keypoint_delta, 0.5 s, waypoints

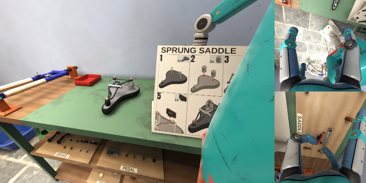R 308 146 509, 0 100 1, 67 0 75, 23, tips 0 -18 111, 95 0 110, 0 18 111, -96 0 109. L -252 -248 142, 0 100 0, 66 0 75, 126, tips 0 73 123, 73 0 123, 0 -73 123, -73 0 123. Base. Head -49 29. Camera 277, 0 48 88, 100 0 0

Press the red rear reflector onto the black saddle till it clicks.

R549565495507500490493500510t500500500i502500498m500500500r500500500 L500500500 B500500500
